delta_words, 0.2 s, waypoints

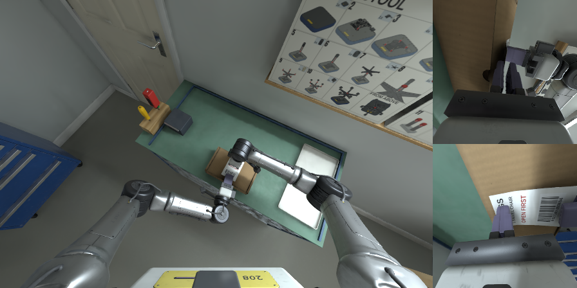R 102 767 205, 0 100 0, -48 0 -88, 0. L 61 761 120, 30 24 92, 12 -97 21, 9. Base. Head 0 69. Camera 852, 0 93 36, 100 0 0

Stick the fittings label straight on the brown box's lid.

R left 1 down 7 near 2 tipaway 0 L left 19 up 8 near 20 tipaway 0 open 1 B500500500
